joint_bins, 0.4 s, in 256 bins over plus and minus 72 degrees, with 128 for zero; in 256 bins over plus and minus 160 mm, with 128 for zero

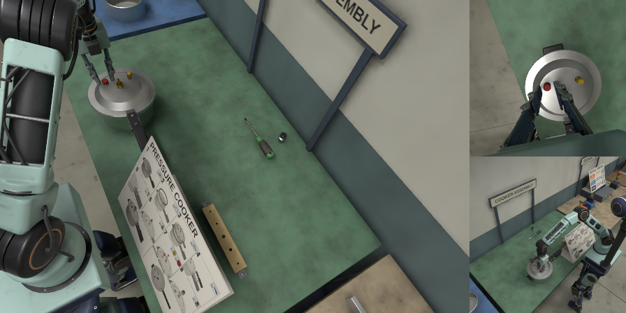R joints -43 43 32 83 -24 60 -11, 286 510 1037, 0 1 -100, 100 0 0, 31. Torso joints 443. Base. Camera 246 -271 1767, 32 39 -86, 86 -49 10

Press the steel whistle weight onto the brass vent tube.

137 119 126 130 132 131 129 90 128 128 128 128
